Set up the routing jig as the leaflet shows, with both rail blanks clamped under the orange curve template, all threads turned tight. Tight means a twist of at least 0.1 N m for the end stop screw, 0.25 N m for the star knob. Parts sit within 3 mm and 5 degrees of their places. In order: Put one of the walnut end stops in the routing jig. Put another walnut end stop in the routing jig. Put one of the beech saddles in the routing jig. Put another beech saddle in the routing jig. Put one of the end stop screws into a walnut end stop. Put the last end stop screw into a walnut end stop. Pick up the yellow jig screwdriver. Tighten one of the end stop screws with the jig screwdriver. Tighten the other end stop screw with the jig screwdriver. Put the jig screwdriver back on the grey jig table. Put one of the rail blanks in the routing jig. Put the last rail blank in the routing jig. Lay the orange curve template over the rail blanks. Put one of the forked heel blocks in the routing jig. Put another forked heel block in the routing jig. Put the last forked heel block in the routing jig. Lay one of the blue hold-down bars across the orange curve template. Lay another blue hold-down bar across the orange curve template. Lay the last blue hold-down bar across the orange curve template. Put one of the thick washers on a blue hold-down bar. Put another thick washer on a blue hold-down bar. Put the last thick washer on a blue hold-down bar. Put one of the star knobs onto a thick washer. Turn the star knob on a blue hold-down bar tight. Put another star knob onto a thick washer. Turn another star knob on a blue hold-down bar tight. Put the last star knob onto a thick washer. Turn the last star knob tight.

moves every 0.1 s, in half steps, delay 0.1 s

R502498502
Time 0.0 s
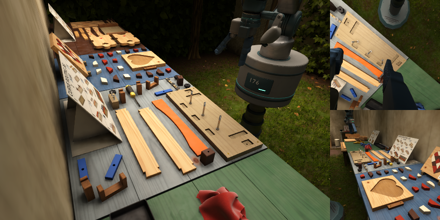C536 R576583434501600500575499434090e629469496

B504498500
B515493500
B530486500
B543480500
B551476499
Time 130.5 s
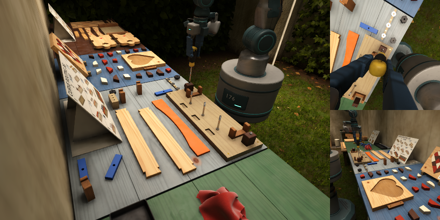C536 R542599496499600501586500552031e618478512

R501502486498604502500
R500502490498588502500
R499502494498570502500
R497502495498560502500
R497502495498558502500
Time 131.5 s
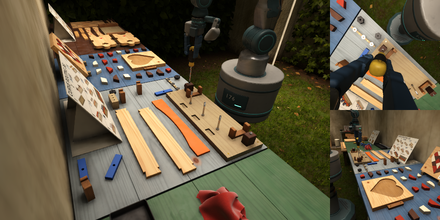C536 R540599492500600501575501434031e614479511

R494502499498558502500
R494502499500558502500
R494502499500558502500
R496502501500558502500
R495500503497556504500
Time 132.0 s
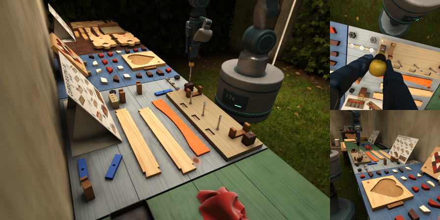C536 R538599492501600501534501406031e612479511

R497502504500544502500
R504498501500482500500
hold
hold
hold
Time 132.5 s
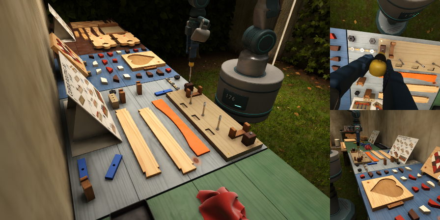C536 R538599492500600500529500404031e612479511

hold
R500498500500522500500
R498498502500540502500
R498498502500534502500
hold
hold
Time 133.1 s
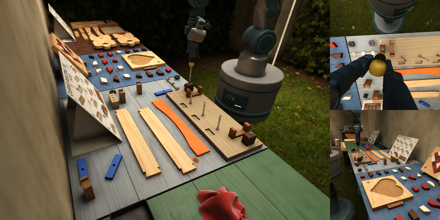C536 R537599492500600500510500401031e612479511

hold
R500498502500514502500
R500498502500524502500
R500498502500520502500
R502498500500510502500
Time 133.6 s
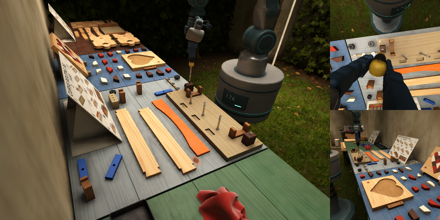C536 R537599492500600500502500400031e611479511

hold
R502498500
hold
R502488500500500500500
R502470500500496500500
R511456486500480500500
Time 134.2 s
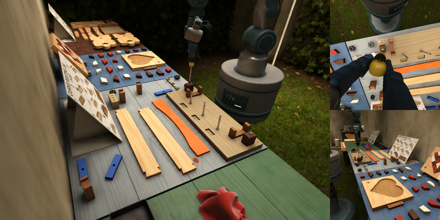C536 R537599492500600500498500400031e612479511

R529460463500454500500
R544474437500432500500
R551484422500418500500
R554492417500410498500
R557494415498408498500
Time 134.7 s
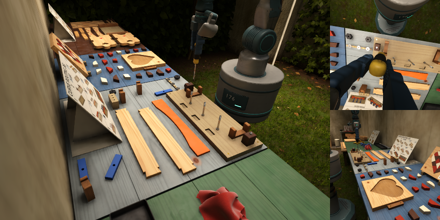C536 R543591482499600501539501408031e619478512

R559496415498408498500
R559494415498408498500
R557496415498408498500
R552496416499408496500
R550496420498408498500
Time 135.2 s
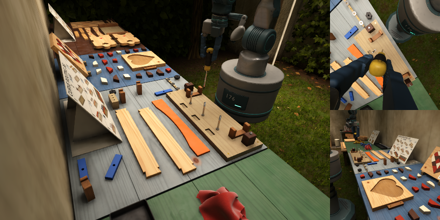C536 R557590460499600501593501464031e621478512

R547494421498408498500
R547494423498408498500
R544496427500408498500
R542496429500408498500
R540496430500408498500
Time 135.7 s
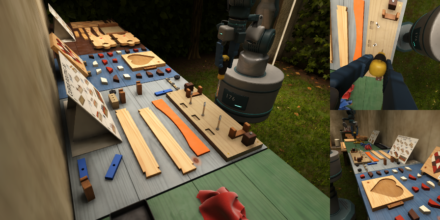C536 R568589440499600501591500542031e618479507

R537496432498408498500
R535496435498408498500
R532494437498408500500
R530494438500408500500
R528494440500408500500
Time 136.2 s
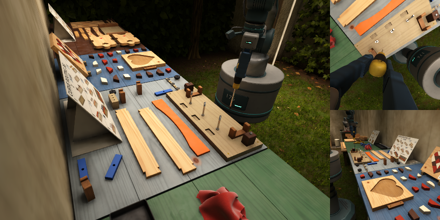C536 R577589423500600501532499595031e615480498

R525496442500410498500
R525500444498410498500
R525502444498408500500
R524508446498412500500
R522514449500418500500
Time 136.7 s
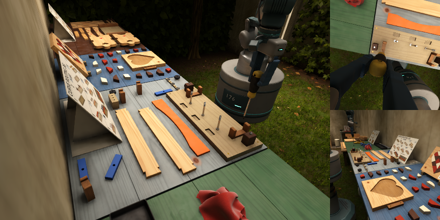C536 R583589408500600501454499589031e613482488

R518522459500434500500
R511526474498456500500
R506522489498478500500
R502510500
hold
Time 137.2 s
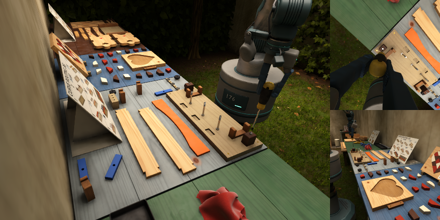C536 R587594399500600501417499556031e612485479

hold
hold
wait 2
R497498504
hold
hold
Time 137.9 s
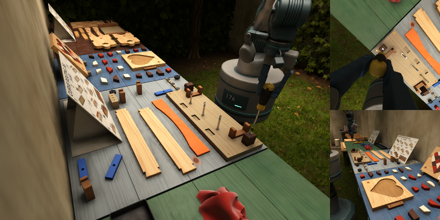C536 R587595399500600500417499556031e612485479

R501496504
hold
hold
R502500502
R502502502
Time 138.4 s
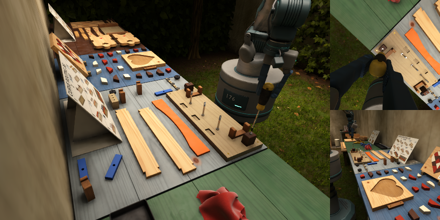C536 R587595399500600500417499556031e612485479

R502506502
R499506504
R499510504
R501510504500508500500
R507506505500548500500
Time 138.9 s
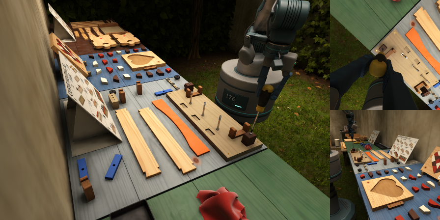C536 R587597399500600500417499556031e612485478

R513506507500590500500
R517508505498616500500
R518508501498622500500
R519508497498624500500
R517506495500624498500
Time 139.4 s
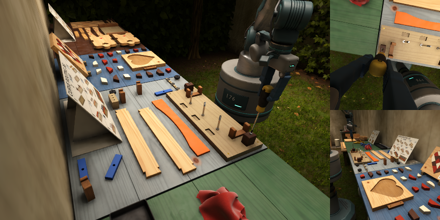C536 R590597400499600500476500597031e613485479

R516502493498624498500
R512502490498624498500
R508502489498622498500
R505500487498622498500
R501500486498624498500
